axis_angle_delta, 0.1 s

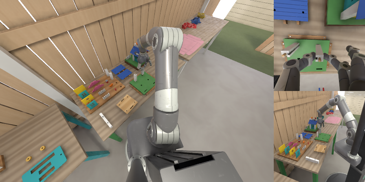R 700 -62 137, 4 -6 -100, 55 -83 7, 17, tips 0 -21 175, 30 95 177, 0 19 176, -30 95 177. Base. Camera 8 143 813, 53 -11 -84, -20 -98 0

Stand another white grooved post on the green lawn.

position: 0.0 0.0 -0.2; rotation: -0.21 -0.29 0.93 0.2; gripper: 0.2; thumb: 0.0 2.6 -1.2; index: 0.0 0.0 0.0; middle: 0.0 -3.8 -2.1; ring: 0.0 0.0 0.0
base: 0.0 0.0 0.0
